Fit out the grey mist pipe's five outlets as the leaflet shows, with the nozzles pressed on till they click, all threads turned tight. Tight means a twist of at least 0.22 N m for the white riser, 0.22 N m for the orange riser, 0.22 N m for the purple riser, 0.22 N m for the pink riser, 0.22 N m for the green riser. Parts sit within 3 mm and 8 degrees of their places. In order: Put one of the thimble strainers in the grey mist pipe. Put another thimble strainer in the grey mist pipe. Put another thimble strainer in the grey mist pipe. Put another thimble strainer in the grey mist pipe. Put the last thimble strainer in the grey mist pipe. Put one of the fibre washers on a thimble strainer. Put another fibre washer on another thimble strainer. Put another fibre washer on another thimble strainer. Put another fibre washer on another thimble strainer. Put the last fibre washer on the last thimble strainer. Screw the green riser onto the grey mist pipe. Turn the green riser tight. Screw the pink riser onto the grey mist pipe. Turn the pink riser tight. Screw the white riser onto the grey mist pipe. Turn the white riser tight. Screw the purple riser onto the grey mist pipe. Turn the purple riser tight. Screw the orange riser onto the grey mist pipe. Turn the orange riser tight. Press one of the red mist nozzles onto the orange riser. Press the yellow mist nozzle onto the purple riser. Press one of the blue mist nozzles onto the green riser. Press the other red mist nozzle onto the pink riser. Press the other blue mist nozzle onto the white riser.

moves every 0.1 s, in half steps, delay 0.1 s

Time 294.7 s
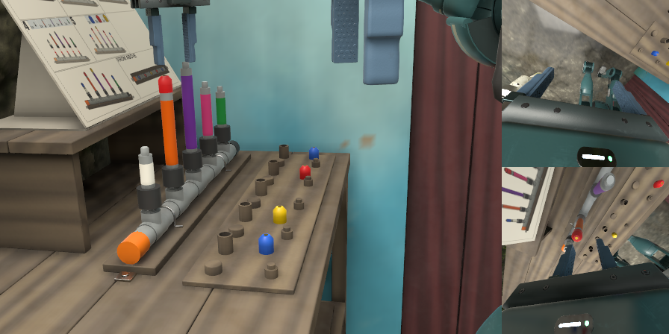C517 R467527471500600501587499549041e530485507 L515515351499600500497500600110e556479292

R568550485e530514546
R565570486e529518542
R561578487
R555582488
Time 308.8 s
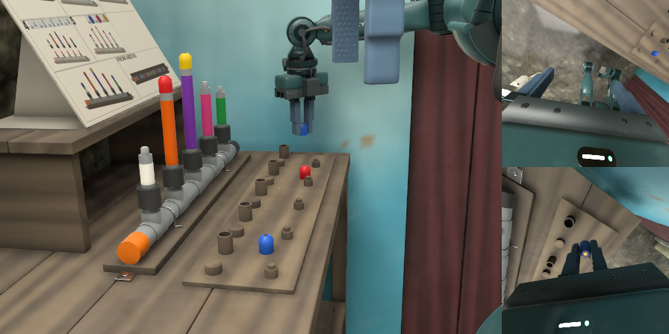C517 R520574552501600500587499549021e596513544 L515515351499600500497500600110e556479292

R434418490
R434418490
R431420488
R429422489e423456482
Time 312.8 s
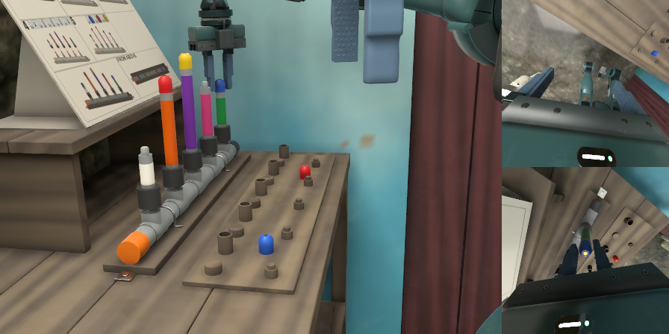C517 R478549545501600500587499549033e552499532 L515515351499600500497500600110e556479292

hold
hold
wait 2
R500478500
R502456500
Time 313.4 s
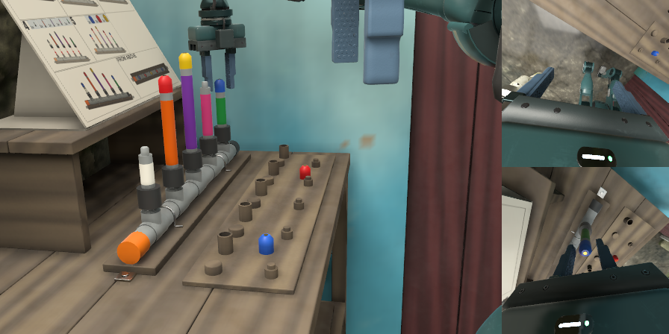C517 R478549545501600500587499549040e552499532 L515515351499600500497500600110e556479292

R509450494e508476500
R521456486
R539476476
R556498467
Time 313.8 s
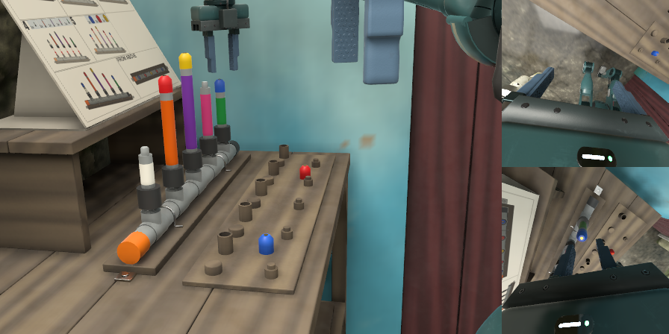C517 R482539543501600500587499549040e554495533 L515515351499600500497500600110e556479292

R566526461
R569548456
R565564457
R562572460
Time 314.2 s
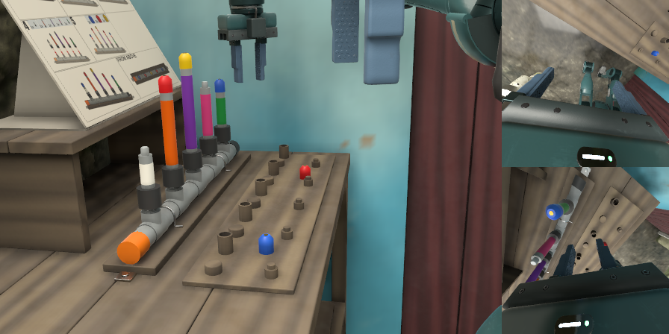C517 R496546534501600501587499549040e568500540 L515515351499600500497500600110e556479292

R561576462
R561576462
R559576465
R555576466
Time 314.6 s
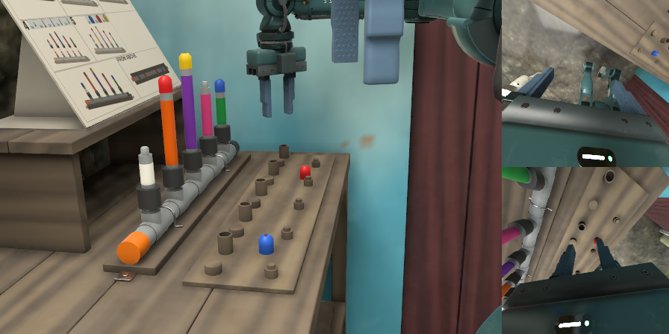C517 R509562525501600500587499549040e580507544 L515515351499600500497500600110e556479292

R552580468
R543576473
R527560483
R512540491
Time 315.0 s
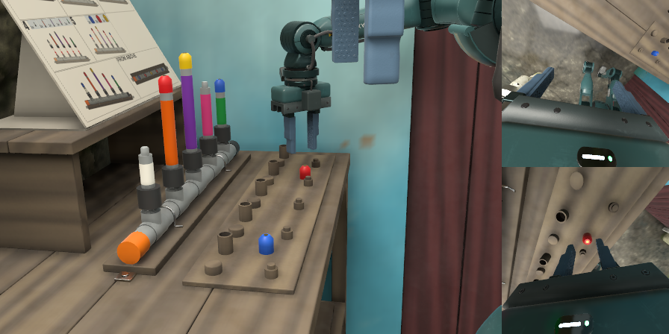C517 R520579519501600500587499549040e588511544 L515515351499600500497500600110e556479292

R503522497
R500508500
hold
hold
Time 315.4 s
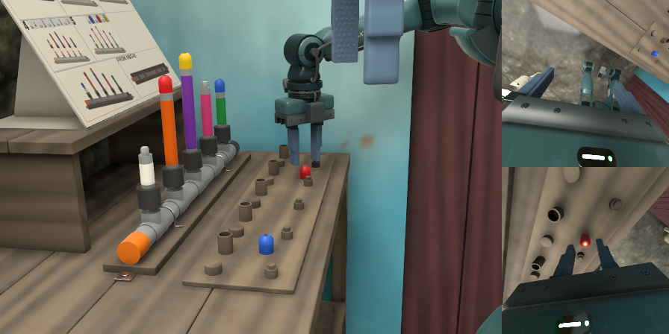C517 R521583518501600500587499549040e588511544 L515515351499600500497500600110e556479292

hold
R498520500
R498538500
R500538502
R500526500
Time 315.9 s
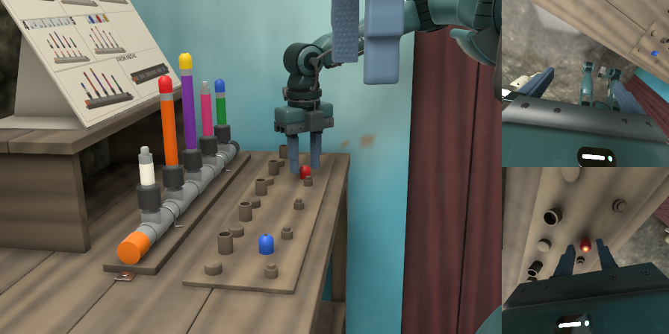C517 R520588519501600500587499549040e587511544 L515515351499600500497500600110e556479292

R500514500
hold
hold
R500500500500500500460
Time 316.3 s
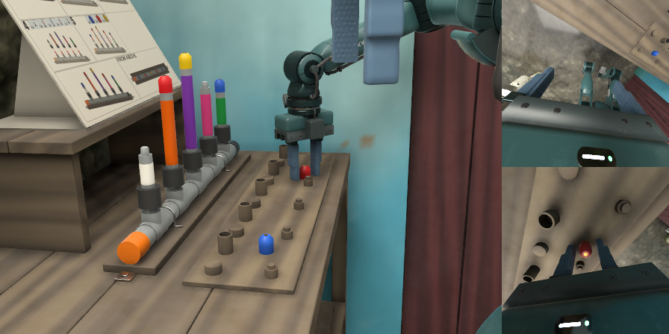C517 R520591519501600500587499549040e586511544 L515515351499600500497500600110e556479292

hold
hold
hold
hold
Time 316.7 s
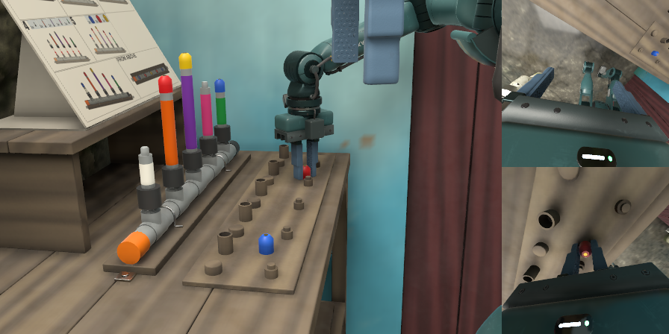C517 R520591519501600500587499549021e586511544 L515515351499600500497500600110e556479292

hold
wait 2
R498478500
R492454500
R478434501
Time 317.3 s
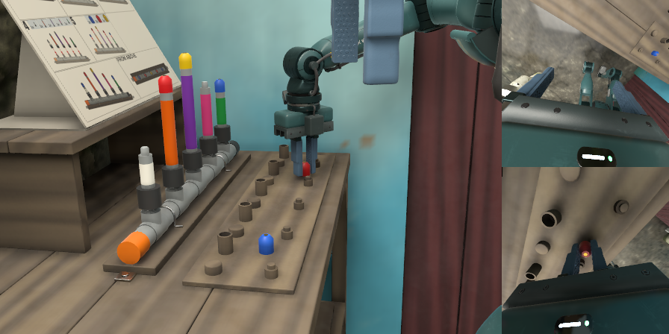C517 R520588519501600500587499549021e586511544 L515515351499600500497500600110e556479292

R464420503
R453416503
R447418503
R445420502e452472491 Le502500500
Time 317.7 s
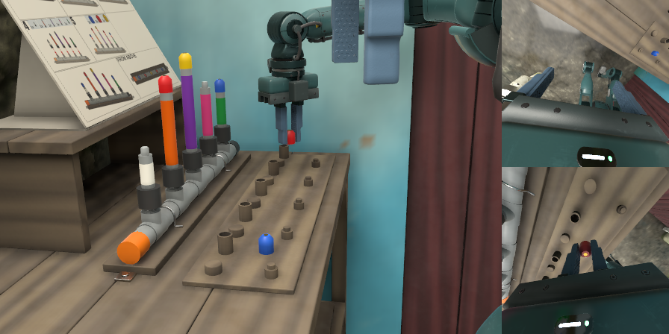C517 R511570519501600500587499549021e583509544 L515515351499600500497500600110e556479292

R445420502
R445418503
R445422503
R443422502
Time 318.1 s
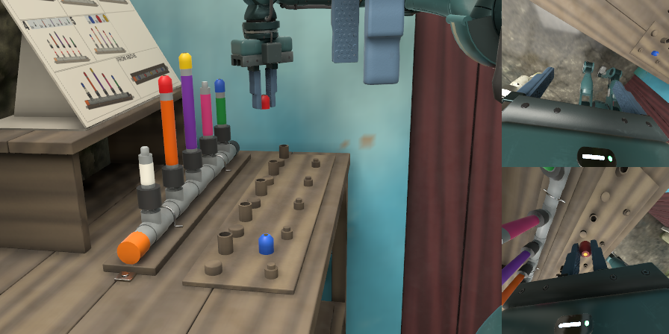C517 R499553520501600500587499549021e572503542 L515515351499600500497500600110e557479292

R440424501
R435432502
R428444502
R430468501
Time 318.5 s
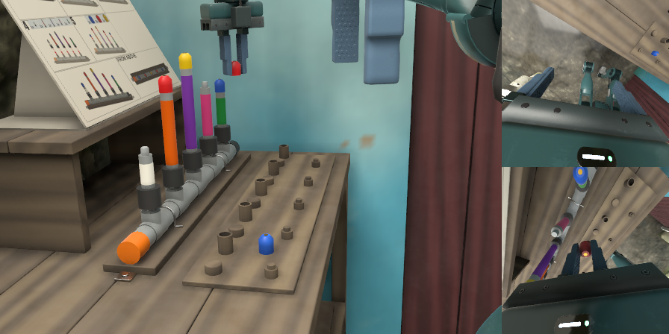C517 R485537520501600500587499549021e559495536 L515515351499600500497500600110e557479292

R436492502e447480462
R455516503
R472528503
R488524503
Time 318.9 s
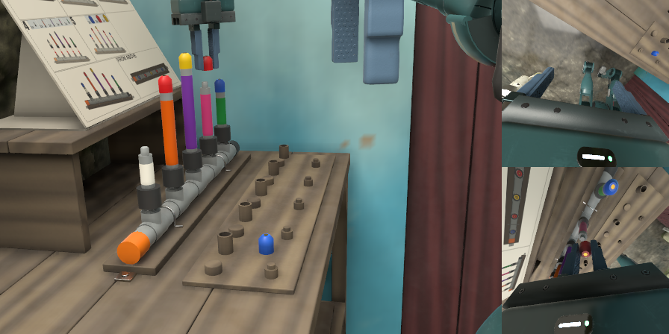C517 R473536521501600500587499549021e547491528 L515515351499600500497500600110e557479292

R496512501
R500506500
hold
R500502500
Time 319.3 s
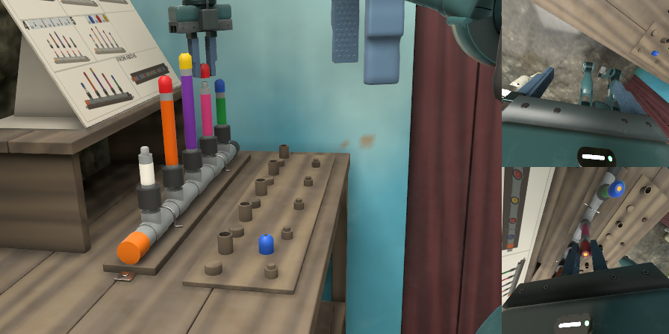C517 R472539521501600500587499549021e546492527 L515515351499600500497500600110e557479292

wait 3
R500502500
R500506500
R500512500
R500518500
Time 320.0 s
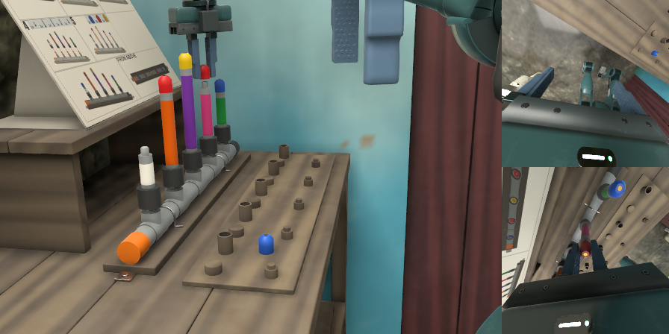C517 R472540521501600500587499549021e546493527 L515515351499600500497500600110e557479292

R502524500
R500530500
R500536500
R500542500
